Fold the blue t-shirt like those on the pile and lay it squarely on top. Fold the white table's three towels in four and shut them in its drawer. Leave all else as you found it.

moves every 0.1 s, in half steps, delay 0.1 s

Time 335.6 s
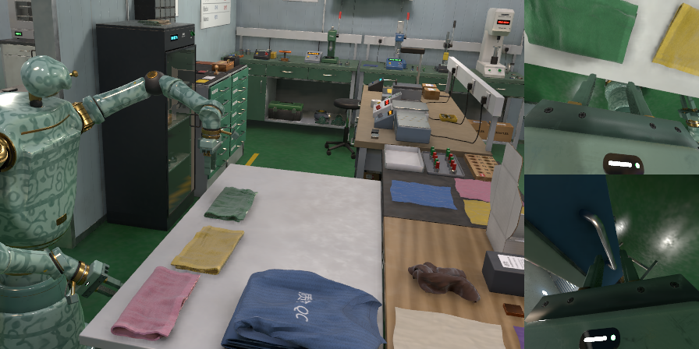C519 R406721587577558527437577513030e332649521 L462656693500600500479500402054e405586734

R527514511
R526514509
R521510509
R512508505
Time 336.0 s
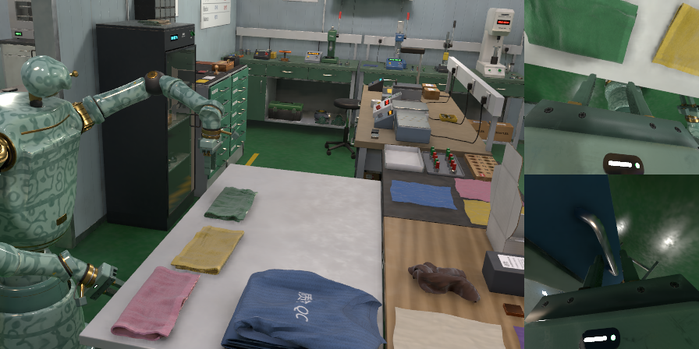C519 R412724589577558527437577513030e337652524 L462656693500600500479500402054e405586734

R505504503
hold
hold
R500498500500500500488
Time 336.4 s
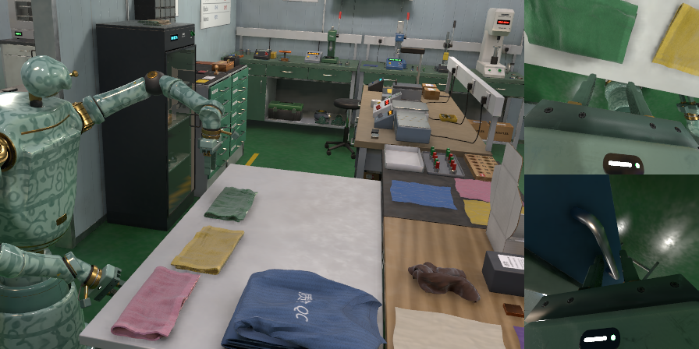C519 R414725590577558527437577513030e338653525 L462656693500600500479500402054e405586734

hold
hold
hold
R500500500500500500482
hold
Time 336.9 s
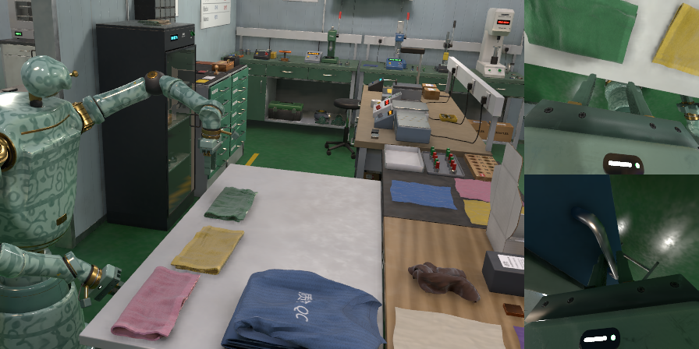C519 R414725590577558527437577513018e338653525 L462656693500600500479500402054e405586734

R497500500
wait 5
R493500501
R488500502
R484500503
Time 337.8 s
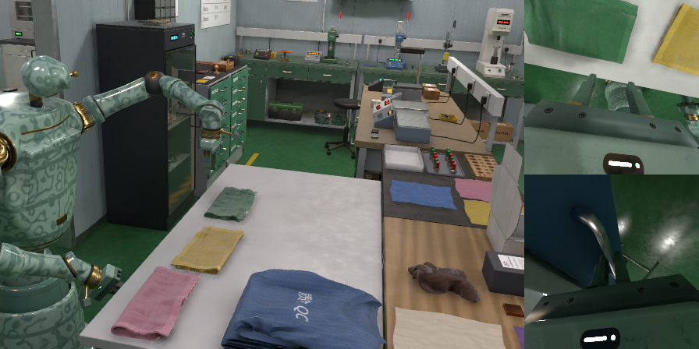C519 R414725589577558527437577513012e338653525 L462656693500600500479499402054e405586734

R480500504e496498498
R477500504e495498497
R475500505e492500496
R480500504e493500498
